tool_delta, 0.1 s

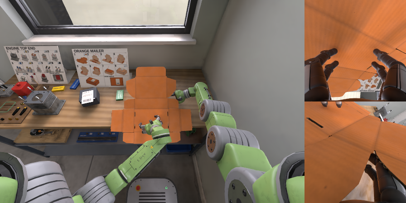R 94 680 534, -86 50 -1, -41 -71 57, 13, tips 18 -15 146, 18 15 147, -18 15 147, -18 -14 146. L -18 684 362, -23 71 66, -89 12 -44, 87, tips 19 52 146, 18 -51 145, -18 -53 147, -18 53 147. Base. Head 0 52. Camera 1568, 0 79 62, 100 0 0

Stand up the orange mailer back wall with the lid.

R500500499500501497501t500500500i500500499m500500499r500500500 L503500509488496509504t499501500i500498502m500500500r500500500 B500500500
